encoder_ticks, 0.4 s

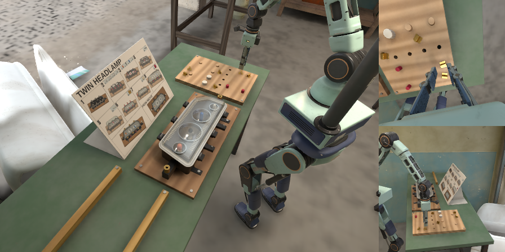R joints -3 33 1 111 0 36 -32, 488 29 65, 0 1 -100, 59 -81 0, 33. Torso joints 392. Base. Camera -310 866 765, 56 -37 -74, -49 -87 6
2017,2426,2058,3309,2045,2456,1680,33,392,0,0,2048

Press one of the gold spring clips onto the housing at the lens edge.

2042,2453,2077,3304,2026,2435,1609,33,392,0,0,2048
